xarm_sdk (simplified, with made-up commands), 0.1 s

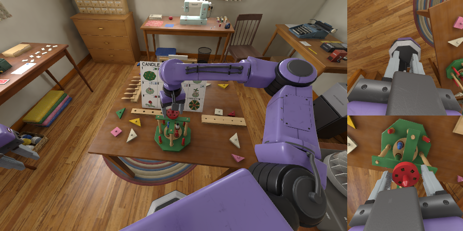R 457 -165 979, -1 1 -100, -11 -99 -1, 68. L 402 329 1050, 0 0 -100, 50 -87 0, 27. Base. Camera 119 -29 1426, 56 -24 -79, -39 -92 0
right.set_servo_cartesian([457.3, -165.5, 978.6, -179.6, 0.4, -6.2])
right.set_gripper_position(618)
left.set_servo_cartesian([402.5, 329.2, 1049.6, -179.9, 0.2, 29.9])
left.set_gripper_position(243)
base.move(0.0, 0.0, 0.0)

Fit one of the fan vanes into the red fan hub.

right.set_servo_cartesian([457.1, -166.3, 990.5, -179.6, 0.4, -5.7])
left.set_servo_cartesian([402.5, 329.3, 1049.5, -179.8, 0.2, 29.9])
base.move(-0.1, 0.0, 0.0)
